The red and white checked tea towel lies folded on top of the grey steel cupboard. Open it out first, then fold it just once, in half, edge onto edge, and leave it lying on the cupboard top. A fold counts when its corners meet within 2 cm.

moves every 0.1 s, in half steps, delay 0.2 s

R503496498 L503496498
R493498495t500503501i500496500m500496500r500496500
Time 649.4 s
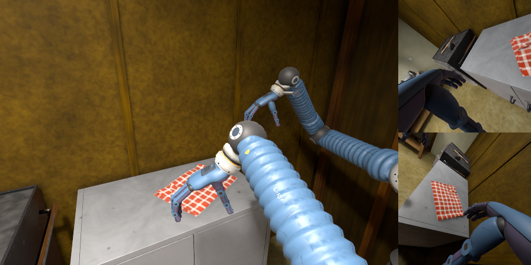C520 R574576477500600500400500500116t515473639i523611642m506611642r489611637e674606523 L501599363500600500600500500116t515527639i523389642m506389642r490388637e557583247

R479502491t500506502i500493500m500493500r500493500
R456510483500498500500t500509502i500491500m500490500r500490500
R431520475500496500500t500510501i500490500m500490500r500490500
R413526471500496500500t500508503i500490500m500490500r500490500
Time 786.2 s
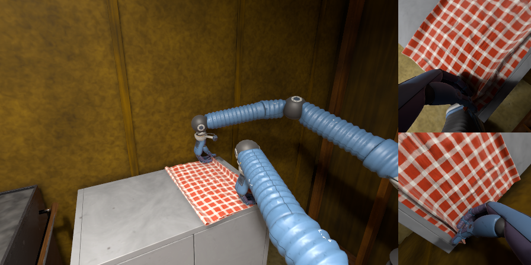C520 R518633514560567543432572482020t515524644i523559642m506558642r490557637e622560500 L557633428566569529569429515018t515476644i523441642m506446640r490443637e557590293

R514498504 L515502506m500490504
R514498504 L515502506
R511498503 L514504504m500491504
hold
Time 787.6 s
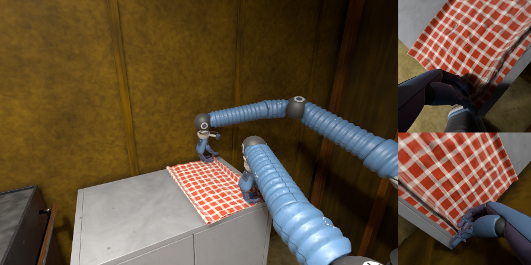C520 R520632516558571541430569481029t515520644i523563642m506566643r489564638e627561503 L560633430559577526575437518029t515480644i523437642m506435643r490436637e558583296

R502480495495500512500m500497499 L504494500492500518500m500495501
R503478496493500513500 L507492501491500521500m500498500
R503478496493500513500m500498500 L507494501491500521500m500501500
R503478494493500513500 L507492501491500521500m500504499
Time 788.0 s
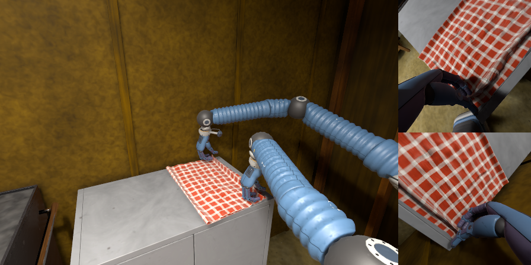C520 R520630515552576539425563478028t515520644i523563642m506564642r489564638e630561505 L560633430549585522582447521032t515480644i523437642m506429644r490436637e559578298

R503476494494502515500 L506494499490500519500m500507498
R504474495494502515500 L506494499490500519500m500506498e517468534
R506474494493500516500 L507496501492500518500m500504499
R506474494491500517500 L507496501491500521500
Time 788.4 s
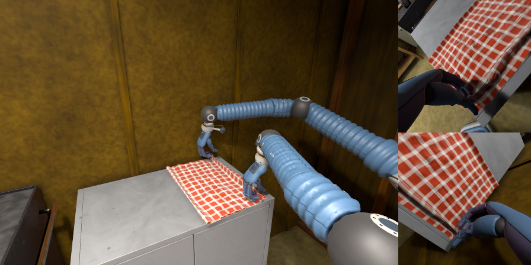C520 R519625514544583535419553476028t515520644i523563642m506563642r489564638e637563509 L560633430534593515590463525029t515480644i523437642m506435642r490436637e563568303

R506472494492500518500 L506498499491500521500
R508472493492500518500 L507498501491500521500e511498533
R507470492491500521500 L507500501490500519500e506518536
R505472493490500519500e528530517 L507502501492500518500
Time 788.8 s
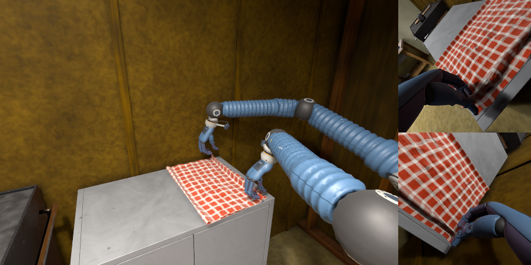C520 R520621513534589530413542473028t515520644i523563642m506563642r489564638e642565511 L560633430522597509594477527028t515480644i523437642m506437642r490436637e565563306

R505468493490500519500 L507500501492500518500
R507472492492500518500 L509502500492500518500
R508472493494500517500 L506500499494500515500
R506480494495500512500 L506498499496500509500
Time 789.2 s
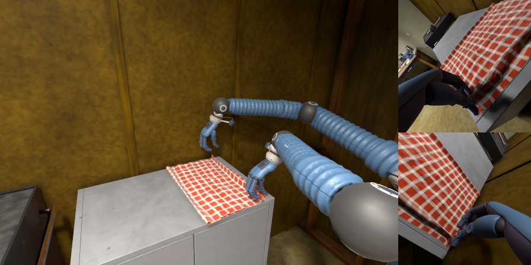C520 R520616511521595524408527471028t515520644i523563642m506563642r489564638e650571515 L561634430508600503596491528028t515480644i523437642m506437642r490436637e567563311

R503488494497500506500 L503500498
L502498499499500503500
hold
hold
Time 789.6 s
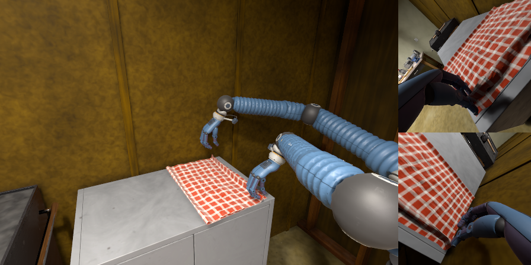C520 R520613511513597521406519470028t515520644i523563642m506563642r489564638e654574517 L561634430502600500596498528028t515480644i523437642m506437642r490436637e568561314

hold
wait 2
R503498498
hold
hold
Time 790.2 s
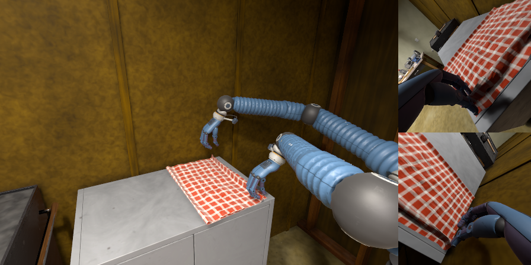C520 R520614511513597521407519470028t515520644i523563642m506563642r489564638e655574517 L561634431502600500596498528028t515480644i523437642m506437642r490436637e569560314

hold
L500498496t500496500i500503500m500503500r500503500e496522509
L497498495t500495500i500505500m500505500r500505500e492532507
L495500496t500495500i500505500m500505500e491536505
R501496497 L495500496t500495500i500505500m500505500r500505500e492534507
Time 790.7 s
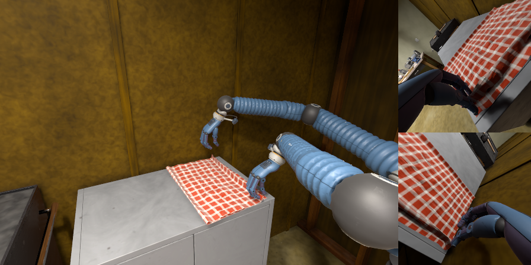C520 R520614511513597521407519470028t515520644i523563642m506563642r489564638e655574517 L561634430502600500596498528026t515479644i523438642m506438642r490437637e568561314

L497496495t500495500i500505500m500505500r500505500e495526507
L498496497t500496500i500505500m500505500r500505500e499512507
L501500497t500496499i500505500m500505500r500505500
L501494497500500500500t500496499i500505500m500505500r500505500
